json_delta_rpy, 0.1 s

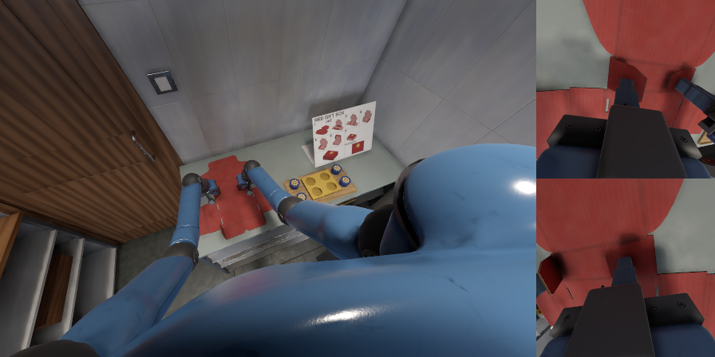R 623 -73 24, 23 25 -94, 0 -97 -25, 0. L 618 77 57, 23 -24 -94, 0 -97 25, 0. Base. Camera 91 -26 897, 51 -19 -84, -35 -94 0

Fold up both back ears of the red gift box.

{"left": {"position": {"x": -0.8, "y": -7.0, "z": -10.3}}}
